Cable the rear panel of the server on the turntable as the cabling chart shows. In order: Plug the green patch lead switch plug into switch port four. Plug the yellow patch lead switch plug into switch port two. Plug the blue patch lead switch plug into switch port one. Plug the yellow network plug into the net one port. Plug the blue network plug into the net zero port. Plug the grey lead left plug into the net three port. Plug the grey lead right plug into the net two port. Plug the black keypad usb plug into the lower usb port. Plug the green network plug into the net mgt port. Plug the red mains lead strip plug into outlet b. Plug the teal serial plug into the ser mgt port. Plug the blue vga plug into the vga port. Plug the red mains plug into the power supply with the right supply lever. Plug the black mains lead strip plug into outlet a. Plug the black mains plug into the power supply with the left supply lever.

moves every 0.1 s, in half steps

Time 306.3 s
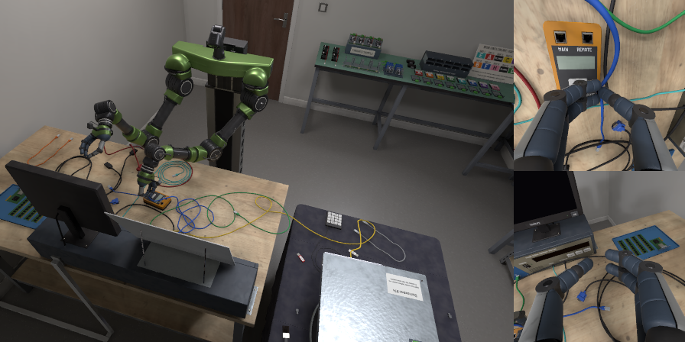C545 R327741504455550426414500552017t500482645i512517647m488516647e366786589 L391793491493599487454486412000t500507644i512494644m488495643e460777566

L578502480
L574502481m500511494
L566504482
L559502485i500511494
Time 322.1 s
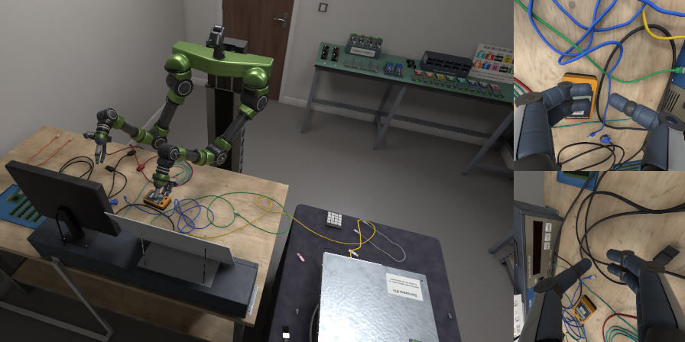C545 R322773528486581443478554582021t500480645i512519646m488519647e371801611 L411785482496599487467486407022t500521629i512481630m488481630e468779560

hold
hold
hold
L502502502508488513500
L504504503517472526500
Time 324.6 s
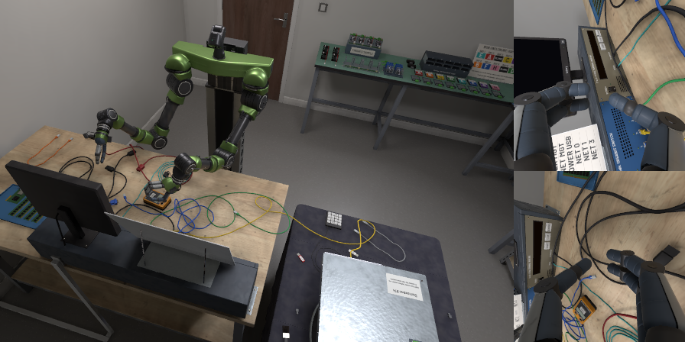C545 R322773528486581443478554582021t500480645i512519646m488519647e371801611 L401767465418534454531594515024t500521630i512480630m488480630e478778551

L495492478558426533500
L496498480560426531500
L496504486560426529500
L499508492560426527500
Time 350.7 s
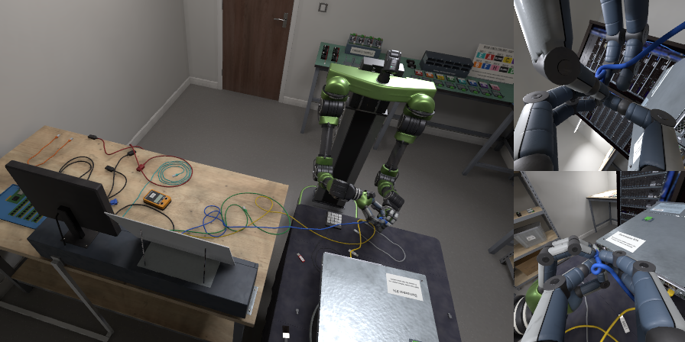C545 R663759445560529426421508439005t500491646i512508645m488516647e620791548 L667757440462445425455581463006t500512628i512488630m488489630e723812561

Rt500515493
hold
hold
Lt500495498i500505497m500505498
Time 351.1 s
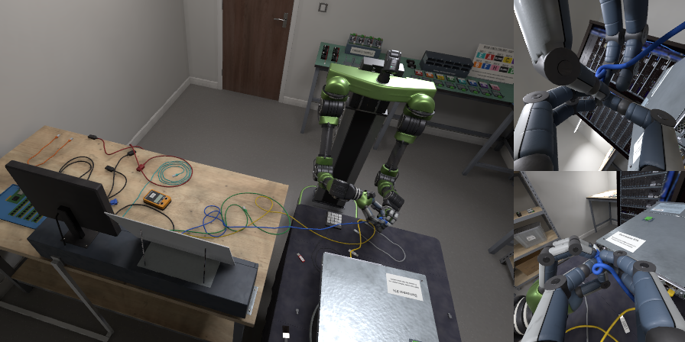C545 R663759445560529426421508439004t500492645i512509645m488516647e620791548 L667757440462445425455581463007t500512628i512488630m488489629e723812561

Lt500500499i500501500m500501500
Lt500501500i500499500m500499500
L500498502t500502500i500497500m500497500
Lt500503500i500496499m500495500
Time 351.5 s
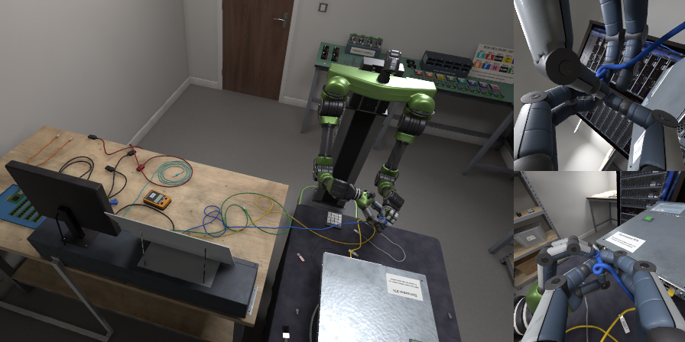C545 R663759445560529426421508439003t500492645i512509646m488516647e620791548 L667757440462445425455581463011t500514629i512486630m488487629e723812561

Lt500507500i500493500m500492501
Lt500508500m500492501
Rt500500499 Lt500505501m500495501
hold
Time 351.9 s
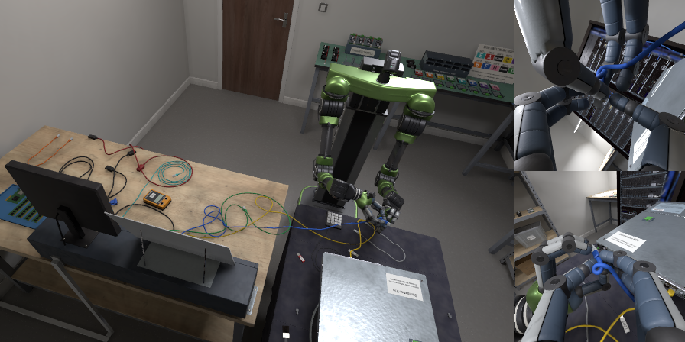C545 R663759445560529426421508439005t500490645i512508645m488516647e620791548 L667757440462445426455581463025t500522629i512480630m488479631e723812561

hold
Rt500506498
Rt500511497
Rt500515496 L503500506
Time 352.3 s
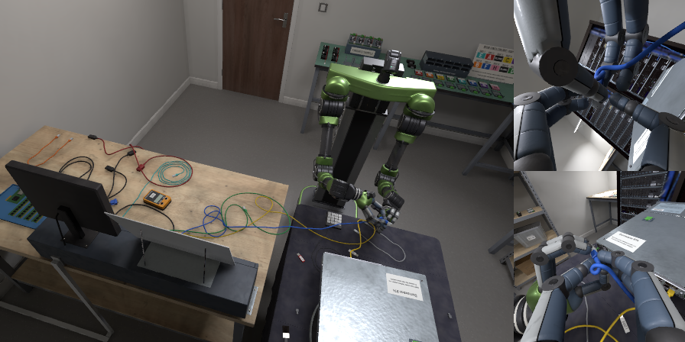C545 R663759445560529426421508439005t500489646i512507645m488516647e620791548 L667757440462445426455581463026t500522630i512479630m488479631e723812561

L505504511
L509512521
Rt500502498 L514520531
Rt500503497 L522530546
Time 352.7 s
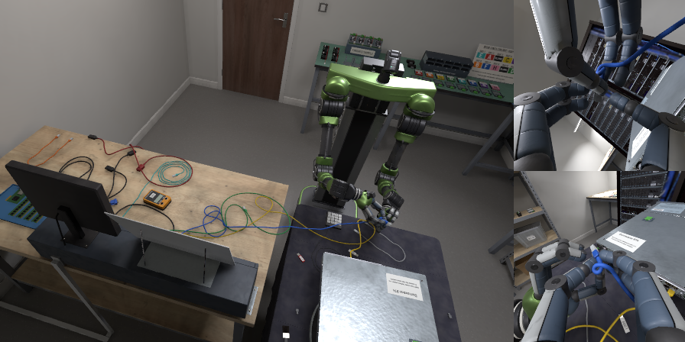C545 R663759445560529426421508439005t500490646i512508645m488516647e620791548 L669760443462446425455582464026t500522630i512479630m488479631e724812564

Rt500504495 L532542563
Rt500508494 L540554576
Rt500511494 L543560585
Rt500515495 L537550574
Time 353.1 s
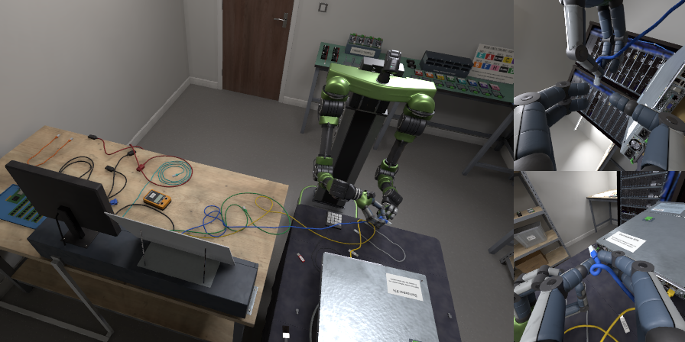C545 R663759445561529426421508439005t500489644i512506645m488516647e620791548 L674768454461446425455582464026t500522630i512479630m488479631e729814577

L524532549
L513514525
hold
hold
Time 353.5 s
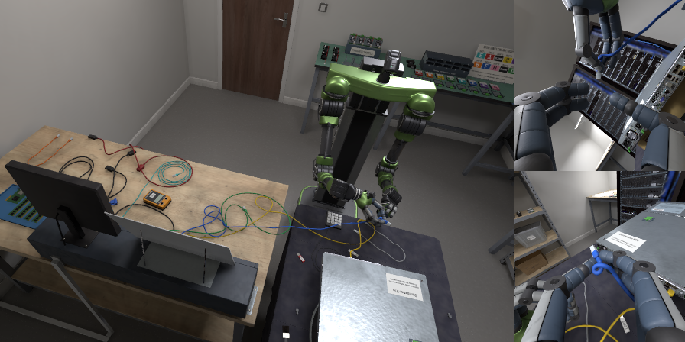C545 R663759445560529426421508439004t500491645i512508645m488516647e620791548 L677771458462445425455581464026t500522630i512479630m488479631e731814584

hold
hold
hold
hold
L496500502
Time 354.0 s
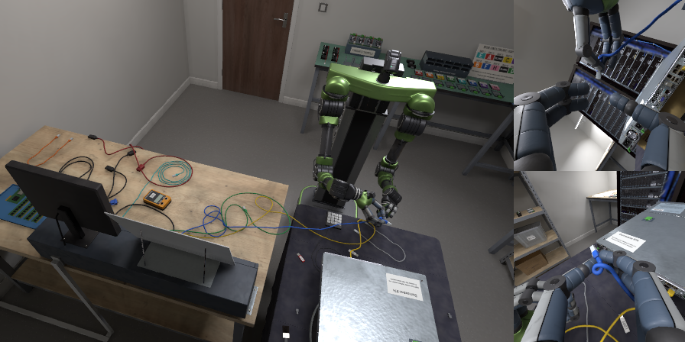C545 R663759445560529426421508439004t500491645i512508645m488516647e620791548 L677771459462445426455581463026t500522630i512479630m488479631e732814585

hold
hold
hold
hold
R475504523497504504500 L493500479498504484500t500495500i500505500m500505500
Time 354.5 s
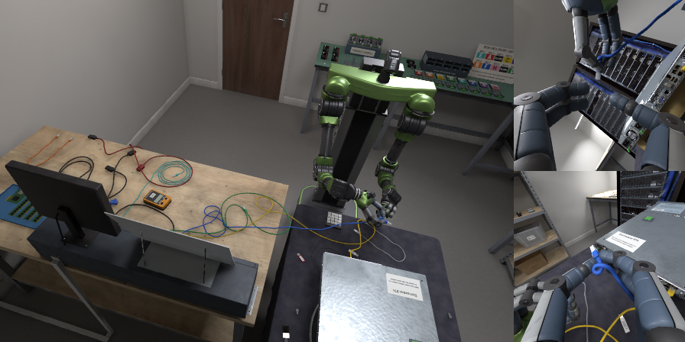C545 R663759445560529426421508439004t500491645i512508645m488516647e620791548 L676771459462445426455581463026t500522630i512479630m488479631e732814585

R449512545493510507500 L486500453496510468500
R416520571491516511500 L475500427493514446500t500495500i500505500m500505500
R394528586491522511500 L465498412491518429500t500495500i500505500m500505500
R385530595493526511500 L458498404488518417500t500495500i500505500m500505500
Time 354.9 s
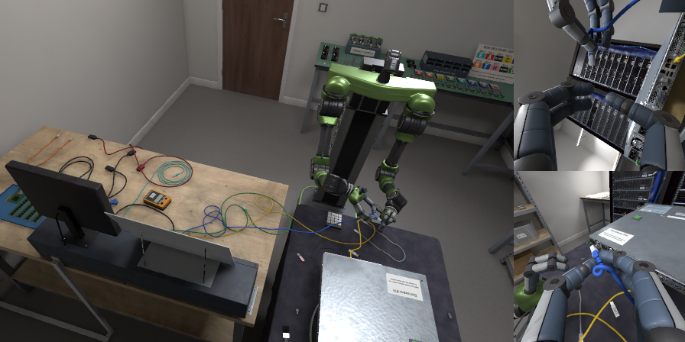C545 R652762454554529421417501444004t500491645i512508645m488516647e617798557 L673772449445454430473589463014t500516630i512485631m488485631e728814573

R383532595495530509500 L458498404487516413500t500495500i500505500m500505500
R387530595497532506500 L456498407487514411500t500495500i500505500m500505500
R390528592499534506500 L458498408487510409500t500495500i500505500m500505500
R394528590502536504500 L459498410486510407500t500495500i500505500m500505500
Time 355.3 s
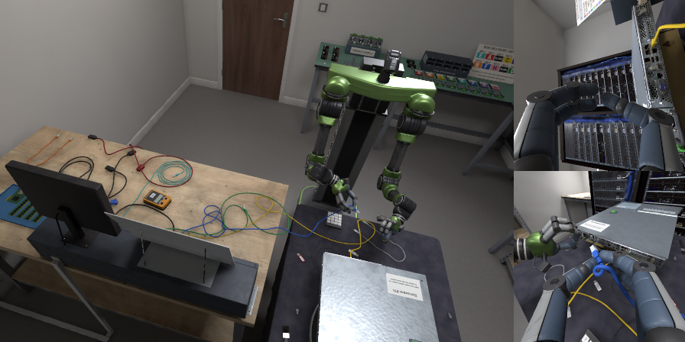C545 R634767468538529412409497459004t500491645i512508645m488516647e614806573 L665773434424481438513589457002t500510630i512491631m488491631e723809550

R396526589504538501500 L461496410488508407500t500495500i500505500m500505500
R400526587506538499500 L461494410489510409500t500497498i500502499m500503499
R402524585506538497500 L463492412491512408500t500492495i500506497m500506497
R405522582506536497500 L464494418493518410500t500488491i500509494m500509494
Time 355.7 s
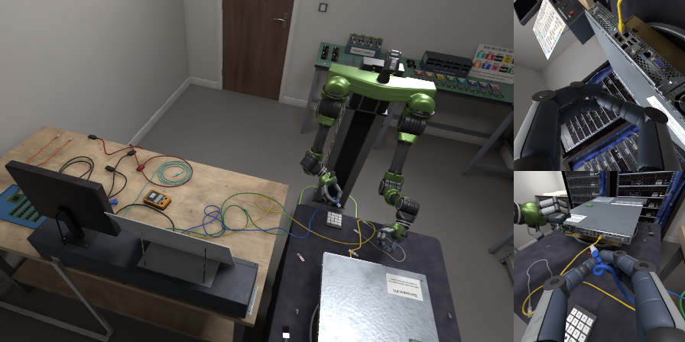C545 R617771481520531407402497478004t500491645i512508645m488516647e614811588 L659773420420517443551570449000t500505628i512495630m488495630e715798531

R409522580508536497500 L466494424495522412500t500490493i500508495m500508495
R415522577508534497500 L470498433499530413500t500496498i500503498m500503498
R420522572510532497500 L477502440502538417500t500501501i500500501m500500501
R426522568510530499500 L486508451506546421500t500502501i500499501m500499501
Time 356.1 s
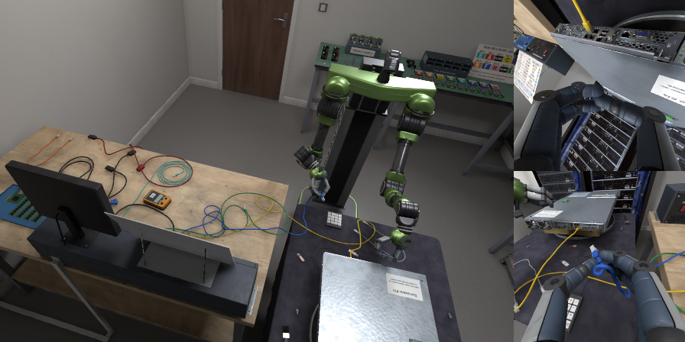C545 R603775493503535406400500496004t500491645i512508645m488516647e617814599 L654774408428553454568540439000t500503628i512496629m488496630e707781515

R429520563510528499500 L493512461511554426500
R437520558510524499500 L505516471514560432500
R444518551510522499500 L512516480517562441500
R455514542508516499500 L517514490515552456500
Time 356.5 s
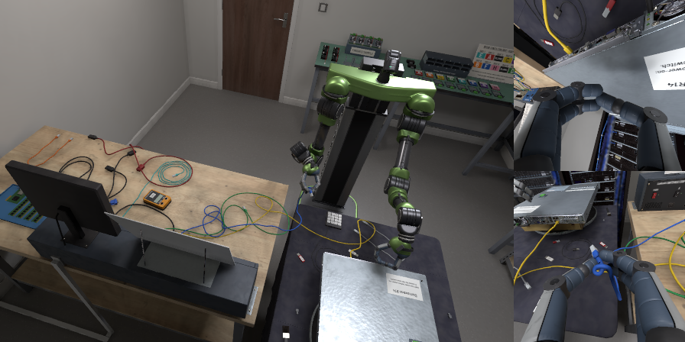C545 R592779502491540409401500510004t500491645i512508645m488516647e620814605 L653778403444580479558520421000t500504628i512496630m488496630e702763503

R468510532506512499500 L518510496510538470500t500499500i500501499m500501499
R480506521 L512506499506522483500
L508502501i500501500m500501500
L504500501
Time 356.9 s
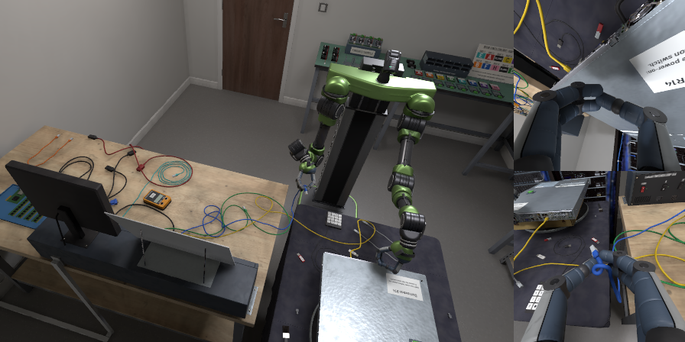C545 R587780506487542410401501515004t500491645i512508645m488516647e620814606 L655779402452588492546518413000t500504628i512496630m488496630e702754500

hold
hold
hold
hold
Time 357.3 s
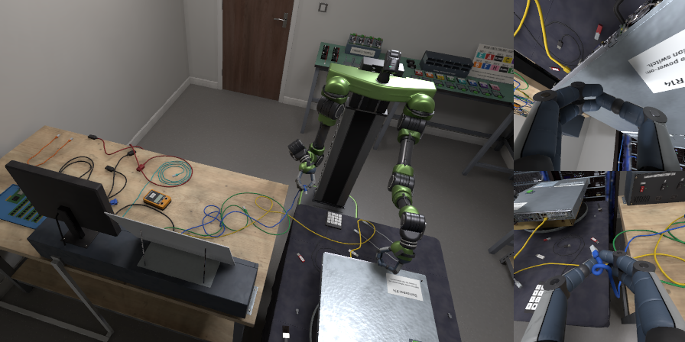C545 R587780506486542410401500515004t500491645i512508645m488516647e620814606 L656780402453588493546518413000t500504628i512496630m488496630e702754500

hold
hold
hold
hold
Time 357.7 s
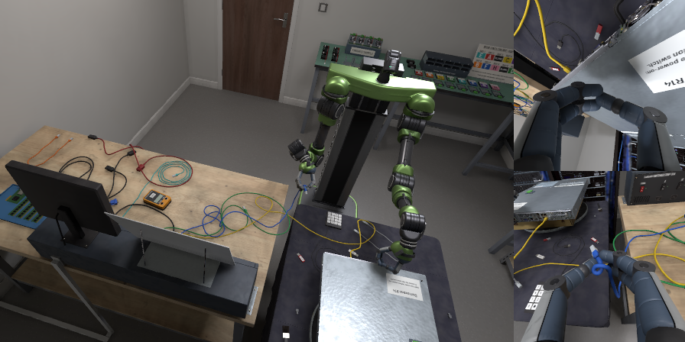C545 R587780506486542410401500515004t500491645i512508645m488516647e620814606 L656780402453588493546517413000t500504628i512496630m488496630e702754500

hold
B500498500
B499490501
B497481503
R495500505500500500500 B497479504
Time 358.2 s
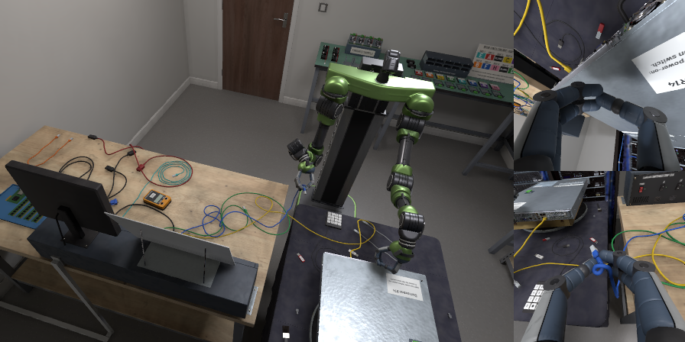C545 R585780507487543411401500515004t500491645i512508645m488516647e617814607 L654780403452588493546518413000t500504628i512496630m488496630e698754501

B498487502
hold
hold
hold
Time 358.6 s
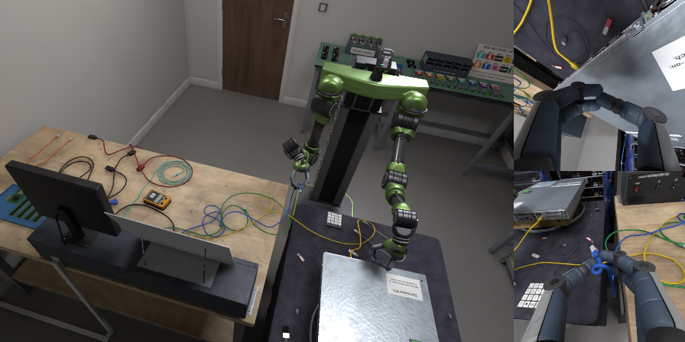C545 R581780508487543410401500514004t500491645i512508645m488516647e614814609 L650780405453588492547517413000t500504628i512496630m488496630e696754502

hold
hold
R497500504
hold
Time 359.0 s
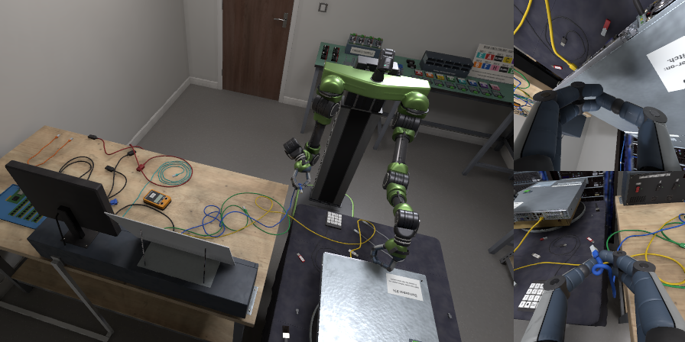C545 R581780508487543410401500515004t500491645i512508645m488516647e614814608 L650780405453588492546517413000t500504628i512496630m488496630e696754502

hold
hold
hold
hold
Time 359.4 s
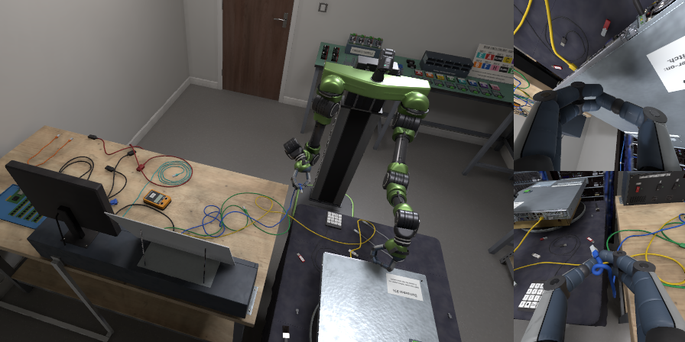C545 R581780508487543410401500515004t500491645i512508645m488516647e614814609 L651780405453588492547518413000t500504628i512496630m488496630e696754502

hold
hold
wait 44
R519496473506492501500 L502500502
R537494443515484504500 L502504502
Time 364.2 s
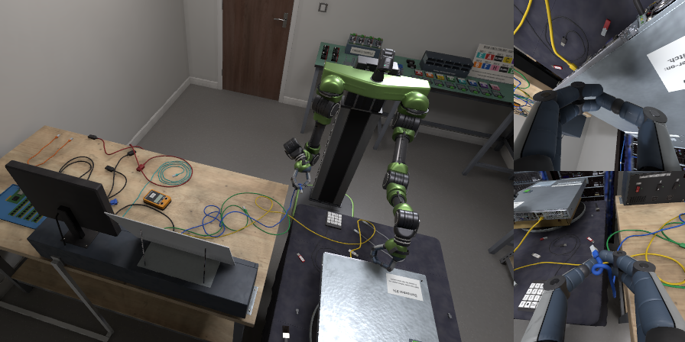C545 R581780507488543411401500514004t500491645i512508645m488516647e613814608 L651780405453588492547517413000t500504628i512496630m488496630e696754502

R560486402521478507500 L502508502
R575478372525476509500 L500512500
R583472353524482511500 L500512500
R586468344520490514500 L500510500
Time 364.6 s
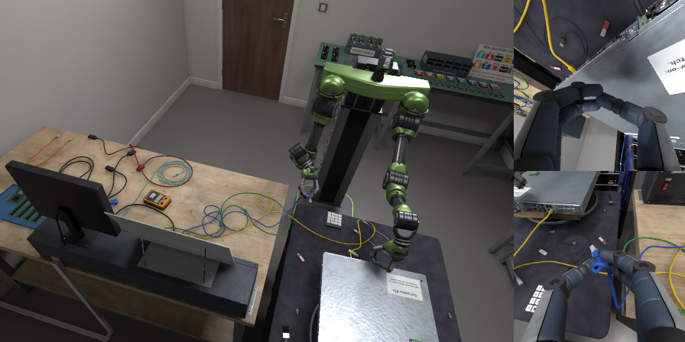C545 R591778490495553416400495502004t500491645i512508645m488516647e605811589 L650782405453588492547518413000t500504628i512496630m488496630e696755503

R589470342516500516500 L502508502
R591476340512508519500 L502508502
R593490339511516525500 L502508502
R595506341510520531500 L500508502
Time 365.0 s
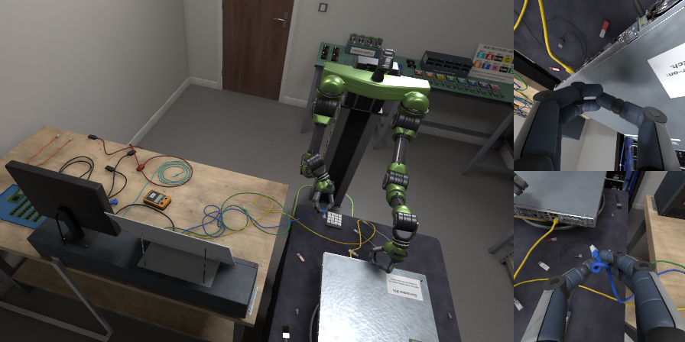C545 R605775464488560421401485503004t500492645i512508645m488516647e607802567 L651783404453588492547517413000t500504628i512496630m488496630e696755503

R600526349507524541500 L500510502
R605544358507526554500 L500510502
R612564375503524570500 L502510502
R614576397500518585500 L502508502
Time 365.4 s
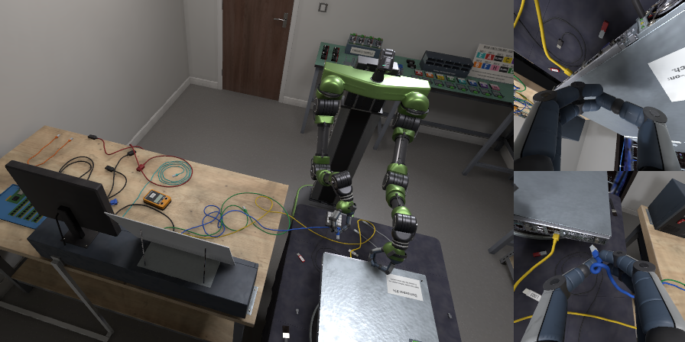C545 R620781441463557427410460515004t500492645i512508645m488516647e621794554 L650785404453588492547517413000t500504628i512496630m488496630e696756503

R614576425497508593500 L500506502
R607570451496498595500 L500504504
R589554471496494579500 L499504504
R567540486497492557500 L499504504
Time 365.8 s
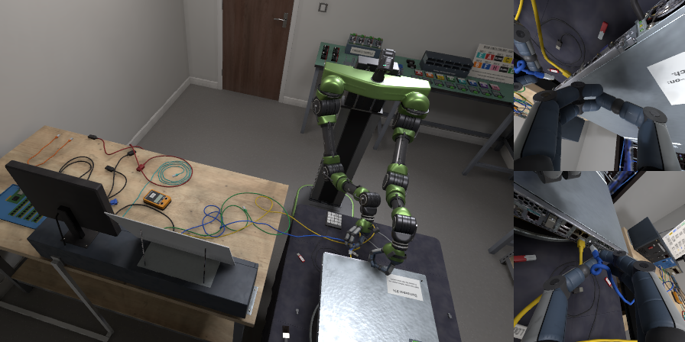C545 R636792430438532428439423518004t500492645i512508645m488516647e636790552 L651786404453588492546518413000t500504628i512496630m488496630e696756503

R541522493498494532500 L498514502
L498524502
R506504501 L499530504
L500530504
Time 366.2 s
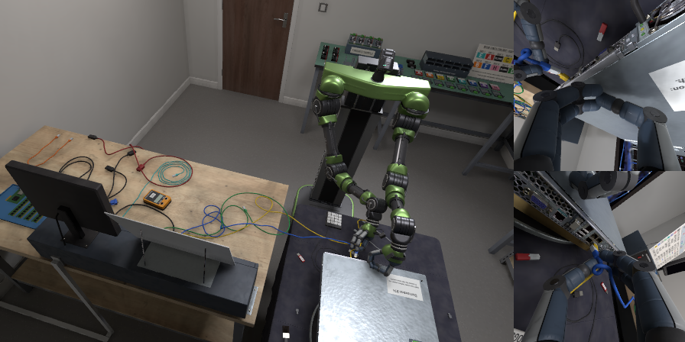C545 R641795429436523426450415518004t500492645i512508645m488516647e639789552 L651790404453588492546518413000t500504628i512496630m488496630e696757504

L500520504
L502518504500502500500
hold
hold
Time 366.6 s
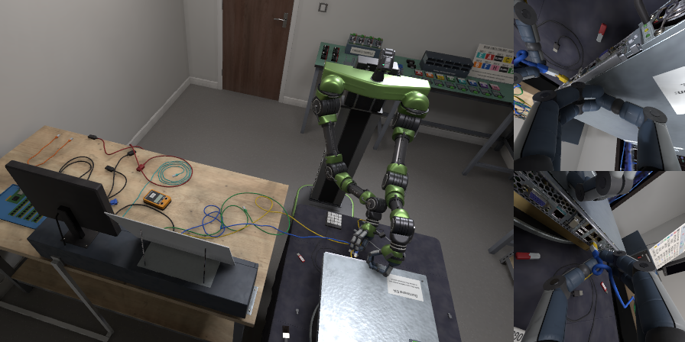C545 R641795429436522426450415518004t500492645i512508645m488516647e639789552 L651790404452588492546517413000t500504628i512497627m488496630e696758504

hold
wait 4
R498500498
hold
hold
